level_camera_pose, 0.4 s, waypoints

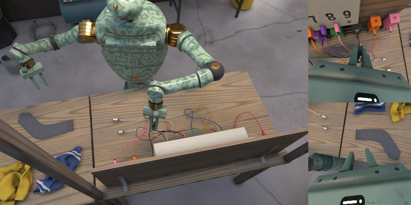R -638 1056 710, 27 86 -44, -85 1 -52, 34. L -13 1067 464, -7 87 -49, -98 4 21, 13. Base. Camera 1320, -1 87 49, 100 1 0
R341764427527586456415501448034 L497767366493587451402504521013 B500500500

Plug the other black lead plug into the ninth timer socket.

L502775356509581443401499483000
